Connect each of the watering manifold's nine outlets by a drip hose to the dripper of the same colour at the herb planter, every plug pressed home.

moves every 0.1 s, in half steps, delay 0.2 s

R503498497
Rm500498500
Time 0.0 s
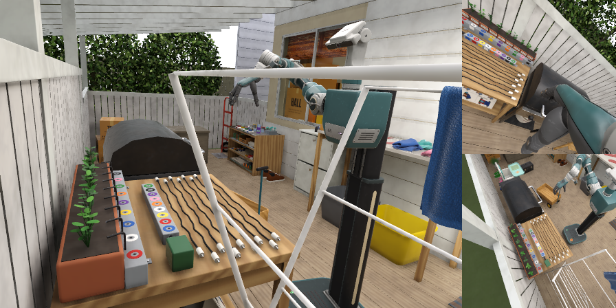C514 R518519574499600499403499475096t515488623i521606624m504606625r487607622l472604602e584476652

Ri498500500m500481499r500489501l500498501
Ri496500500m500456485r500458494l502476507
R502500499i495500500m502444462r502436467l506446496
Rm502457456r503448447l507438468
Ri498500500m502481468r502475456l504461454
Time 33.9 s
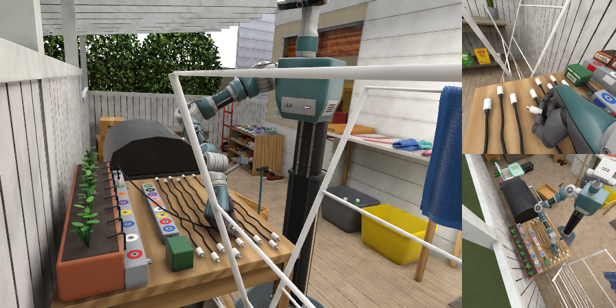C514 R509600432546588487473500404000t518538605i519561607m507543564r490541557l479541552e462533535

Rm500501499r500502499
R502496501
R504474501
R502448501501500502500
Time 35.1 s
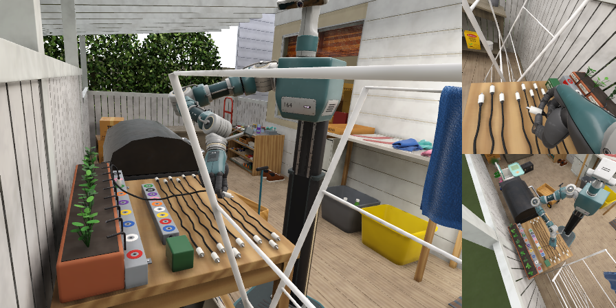C514 R497576443515599493478496403000t518538605i519561607m507545562r490543556l478542551e454516544

R451484548506496538500
R453484550508494537500e495472535
R455484549508494537500e495470535
R454484547506496538500
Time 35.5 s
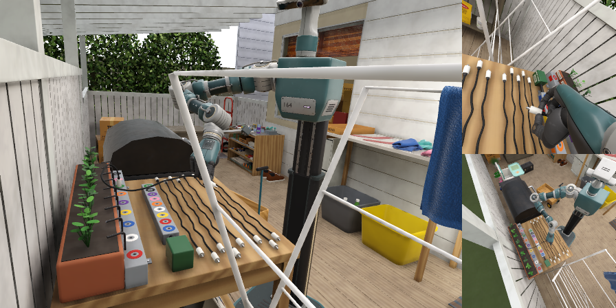C514 R484572454488599497482494402000t518538605i519561607m507545562r490543556l478542551e453511551

R454484547506496538500
R455486549506496538500
R453486550506494538500
R453488550508494537500
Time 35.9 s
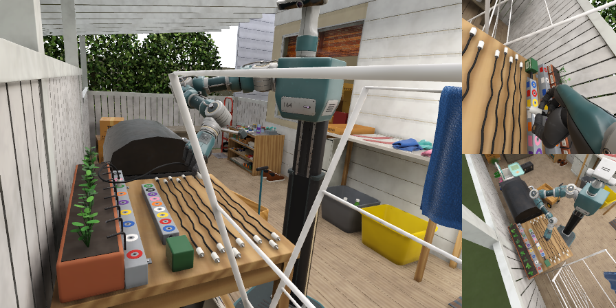C514 R473569464462592500487494401000t518538605i519561607m507545562r490543556l478542551e453507559

R451488550508496537500
R447490551505496536500
R444492554505496536500
R442494556506496538500
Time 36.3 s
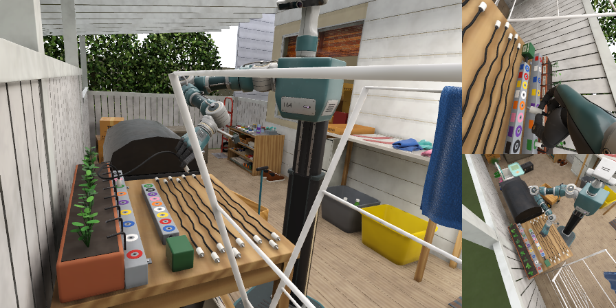C514 R461566475438579502491496400000t518538605i519561607m507545562r490543556l478542551e455505570

R437500560506496538500
R431510561505494536500
R432524555504496530500
R440536547503498520500
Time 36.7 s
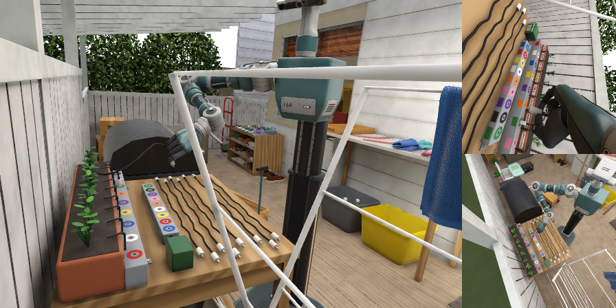C514 R447565487420559503495498400000t518538605i519561607m507545562r490543556l478542551e459502583

R460544527503498510500
R480544509501500504500e495506489
R496528499
R501508498
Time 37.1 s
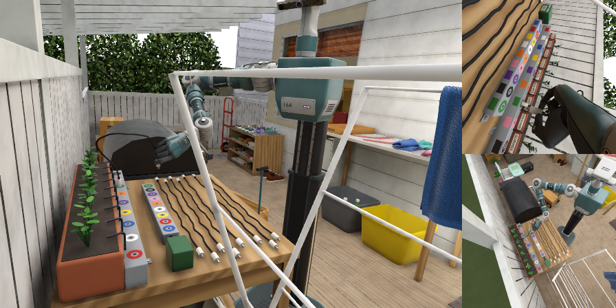C514 R435572496413549502498500400000t518538605i519561607m507545562r490543556l478542551e461502585

hold
hold
hold
hold
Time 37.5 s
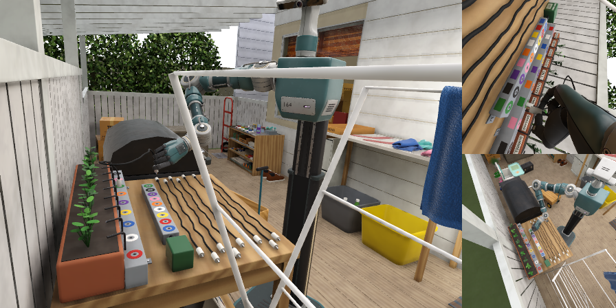C514 R435575495413549503497500400000t518538605i519561607m507545562r490543556l478542551e460502584

hold
hold
hold
hold
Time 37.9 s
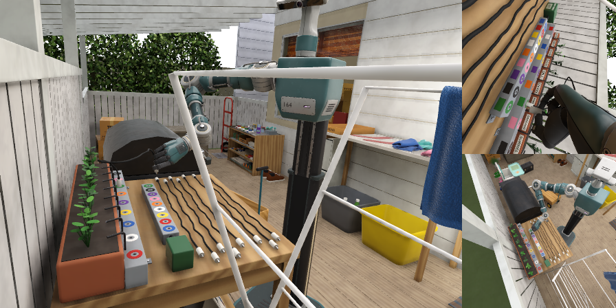C514 R435575495413549503497500400000t518538605i519561607m507545562r490543556l478542551e460502584

R502512499499500502500
R500526500
R498538501497500505500
R494542502498500507500
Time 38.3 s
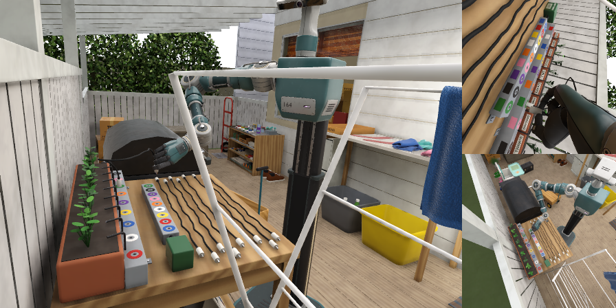C514 R435577495412548502497500400000t518538605i519561607m507545562r490543556l478542551e460504583

R486536502498500507500
R476524502497500505500
R473510501
R480504501499500502500
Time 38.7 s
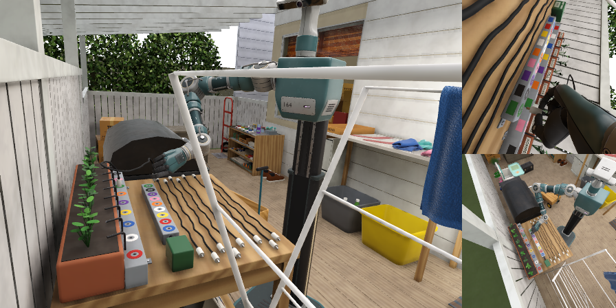C514 R432584495410544502497498400000t518538605i519561607m507545562r490543556l478542551e459508580

R490500501
hold
hold
hold
